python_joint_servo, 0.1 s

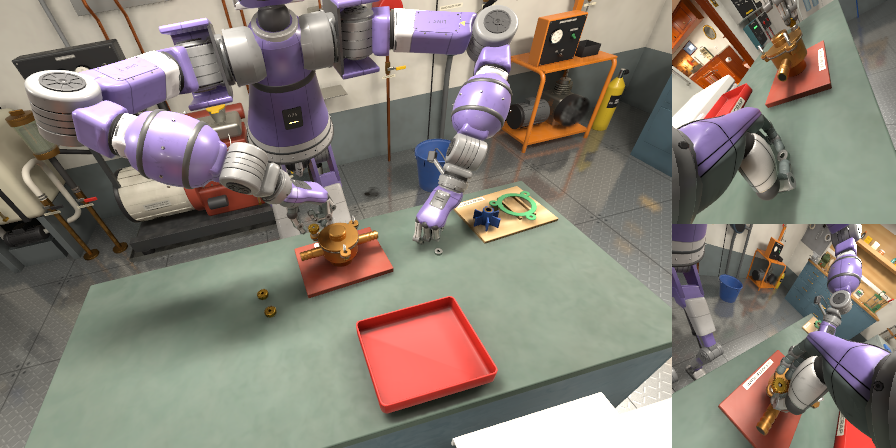R joints 127 41 -120 114 -58 39 125, 385 -42 120, -1 0 -100, -27 96 0, 30, tips 15 24 124, 24 69 126, 6 70 126, -10 40 66. L joints 110 68 -123 109 97 -20 -34, 417 226 -1, 0 0 -100, -50 87 0, 7, tips 18 -31 106, 18 -62 108, 6 -45 62, -10 -43 56. Torso joints 433. Base. Camera 952 -94 607, -74 14 -66, 28 95 -12
right.servo_j([2.221, 0.709, -2.096, 1.985, -1.009, 0.683, 2.177])
right.gripper.move(0.030)
right.move_thumb(0.015, 0.024, 0.124)
right.move_index(0.024, 0.069, 0.126)
right.move_middle(0.006, 0.070, 0.126)
right.move_ring(-0.010, 0.040, 0.066)
left.servo_j([1.918, 1.190, -2.147, 1.901, 1.699, -0.357, -0.587])
left.gripper.move(0.007)
left.move_thumb(0.018, -0.031, 0.106)
left.move_index(0.018, -0.062, 0.108)
left.move_middle(0.006, -0.045, 0.062)
left.move_ring(-0.010, -0.043, 0.056)
torso.move(0.433)
base.move(0.000, 0.000, 0.000)

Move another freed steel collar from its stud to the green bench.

right.servo_j([2.207, 0.705, -2.103, 1.980, -1.020, 0.670, 2.172])
right.move_middle(0.006, 0.070, 0.125)
right.move_ring(-0.010, 0.041, 0.066)
left.servo_j([1.975, 1.233, -2.125, 1.956, 1.680, -0.427, -0.544])
left.gripper.move(0.012)
left.move_thumb(0.017, -0.026, 0.106)
left.move_index(0.017, -0.066, 0.108)
left.move_middle(0.006, -0.045, 0.064)
left.move_ring(-0.010, -0.042, 0.058)
